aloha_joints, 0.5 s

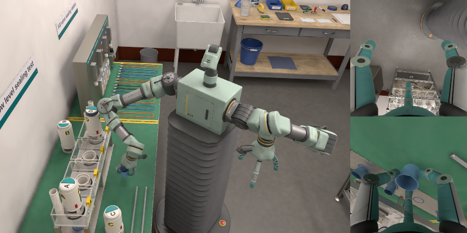R joints 63 45 -104 119 87 -112 84, 355 -284 81, 3 -35 -94, 82 54 -17, 46, tips 0 -30 147, 25 15 146, -28 17 146. L joints 151 75 -114 118 -121 150 -121, 302 401 526, 0 0 -100, -26 -97 0, 142, tips 0 82 147, 71 -41 147, -71 -41 147. Torso joints 491. Base. Camera 1180 601 1447, -64 -44 -63, -59 80 5
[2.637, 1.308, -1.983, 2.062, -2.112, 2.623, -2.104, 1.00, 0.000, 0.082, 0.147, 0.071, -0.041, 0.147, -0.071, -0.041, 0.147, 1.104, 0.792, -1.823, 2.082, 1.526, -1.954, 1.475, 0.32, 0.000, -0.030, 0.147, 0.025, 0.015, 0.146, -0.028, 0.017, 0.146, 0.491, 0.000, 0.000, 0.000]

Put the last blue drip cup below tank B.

[2.633, 1.306, -1.984, 2.057, -2.113, 2.618, -2.105, 1.00, 0.000, 0.082, 0.147, 0.071, -0.041, 0.147, -0.071, -0.041, 0.147, 1.104, 0.790, -1.822, 2.077, 1.528, -1.953, 1.471, 0.22, 0.000, -0.024, 0.145, 0.022, 0.013, 0.145, -0.021, 0.010, 0.144, 0.491, -0.027, -0.037, 0.234]
